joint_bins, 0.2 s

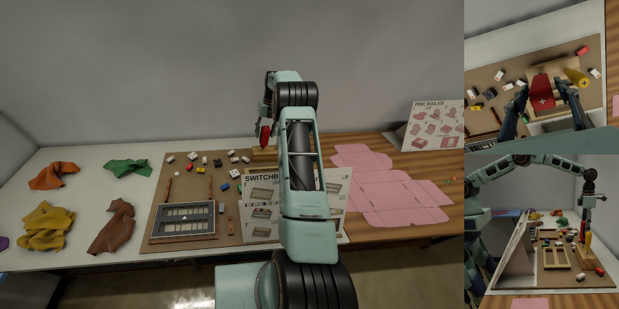R joints 7 60 -3 51 3 70 -10, 688 -97 197, -1 0 -100, 0 -100 0, 64. Torso joints 423. Base. Camera 0 129 780, 69 -5 -73, -8 -100 0

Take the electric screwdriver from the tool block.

128 136 128 130 128 118 128 118 128 128 128 128
